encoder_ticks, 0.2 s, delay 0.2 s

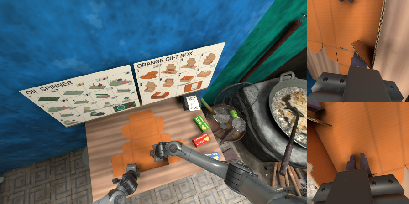R joints 7 18 -57 77 -33 -50 3, 270 -32 867, 2 19 -98, 99 -12 0, 16. L joints 3 34 -82 94 22 -53 -33, 224 113 885, 36 -5 -93, -92 13 -36, 2. Torso joints 733. Base. Head -12 66. Camera 218 -12 1843, 40 -8 -91, -21 -98 0
2123,2252,1404,2927,1678,1474,2086,16,2082,2433,1115,3113,2299,1449,1676,2,733,0,0,2048,1911,2798

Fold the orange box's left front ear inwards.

2125,2246,1393,2907,1698,1497,2074,16,2083,2357,1062,3065,2381,1425,1645,6,732,0,0,2048,1911,2798
